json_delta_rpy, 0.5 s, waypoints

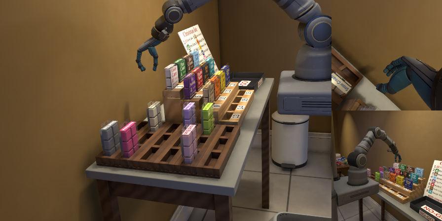R 620 150 1010, 0 0 -100, 100 -4 0, 33, tips 12 16 104, 17 62 105, 3 62 105. Base. Camera 128 1277 1259, 35 -88 -32, -94 -33 -10

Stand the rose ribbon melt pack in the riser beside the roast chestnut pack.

{"arm": {"position": {"x": 0.4, "y": 0.0, "z": -0.2}, "rotation": {"roll": 0.1, "pitch": 0.1, "yaw": 0.0}, "thumb": {"thumb_x": -0.2, "thumb_y": -0.2, "thumb_z": 0.0}, "index": {"index_x": 0.0, "index_y": -0.3, "index_z": 0.0}, "middle": {"middle_x": 0.0, "middle_y": 0.1, "middle_z": 0.0}}, "base": {"forward": -31.8, "left": 70.9, "turn_left": -0.1}}
